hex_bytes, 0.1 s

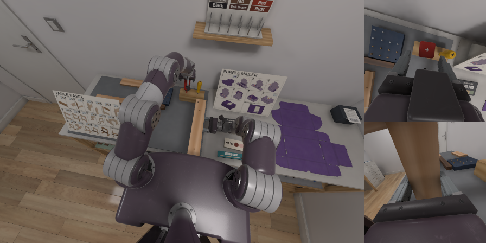R 100 806 413, -99 1 17, 17 0 99, 70. L 31 679 671, 4 88 47, 99 1 -10, 74. Base. Head 10 62. Camera 927, 0 88 47, 100 0 0

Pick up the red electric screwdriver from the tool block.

8008008008008008005DD8027FF8AF8197F97D5375800800800800800
